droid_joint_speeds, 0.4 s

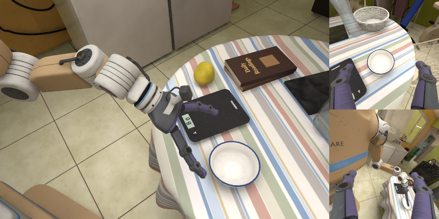R joints 101 26 -92 108 -15 39 152, 260 71 1101, -47 83 -29, 73 56 40, 126, tips 0 -74 146, 0 74 147. L joints 6 15 21 100 -30 -53 120, 505 455 762, 75 14 -64, 22 -97 5, 126, tips 0 82 142, 0 -81 143. Torso joints 432. Camera 599 183 1228, -37 51 -78, 87 48 -10

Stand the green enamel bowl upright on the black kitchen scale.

[0.00, 0.00, 0.00, 0.01, 0.00, -0.01, 0.00, 0.00, 0.000, 0.000, 0.000, 0.000, 0.000, 0.000, 0.43, 0.08, -0.46, -0.75, 0.71, 0.02, -0.26, 0.00, 0.000, 0.000, 0.000, 0.000, 0.000, 0.000, 0.000]
